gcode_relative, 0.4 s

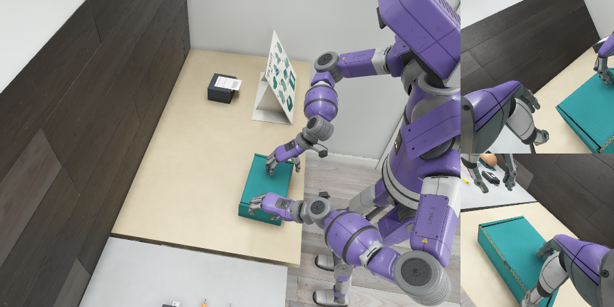R 373 4 101, -5 -1 -100, 97 24 -5, 85, tips 15 -3 125, 21 95 126, 4 97 126, -12 97 122. L 427 223 153, 35 -13 -93, -89 26 -37, 46, tips 15 -16 125, 21 -76 125, 4 -76 125, -13 -77 122. Base. Camera 443 848 1147, 10 -64 -76, -99 -17 1

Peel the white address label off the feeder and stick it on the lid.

T1 G91 G1 X29.4 Y-16.4 Z76.7 A0.1 B-1.0 C1.6 S66.4
T1 M100 (thumb) 0.2 4.0 0.2
T1 M100 (index) -0.1 -4.3 0.1
T1 M100 (middle) 0.0 -5.6 0.5
T1 M100 (ring) -0.4 -5.2 0.0
T2 G91 G1 X11.0 Y-39.6 Z12.3 A-10.0 B-8.2 C-7.2 S22.9
T2 M100 (thumb) 0.1 -6.9 0.1
T2 M100 (index) 0.0 6.4 0.1
T2 M100 (middle) 0.0 6.5 0.1
T2 M100 (ring) 0.0 6.8 0.1
